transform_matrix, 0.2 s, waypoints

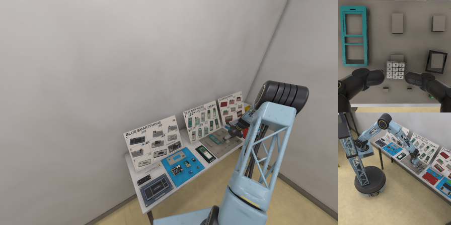R 643 -451 859, 24 9 -97, 33 -95 -1, 33, tips 0 -29 158, 30 125 157, 0 27 160, -30 123 158. Base. Camera 27 188 1635, 82 -13 -56, -16 -99 0
matrix: 0.915 0.326 0.237 0.643 0.313 -0.945 0.089 -0.451 0.253 -0.007 -0.967 0.859; gripper: 0.033; thumb: 0.000 -0.029 0.158; index: 0.030 0.125 0.157; middle: 0.000 0.027 0.160; ring: -0.030 0.123 0.158
base: 0.000 0.000 0.000

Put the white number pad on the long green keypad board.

matrix: 0.915 0.324 0.241 0.644 0.312 -0.946 0.086 -0.453 0.256 -0.004 -0.967 0.852; gripper: 0.034; ring: -0.030 0.126 0.156
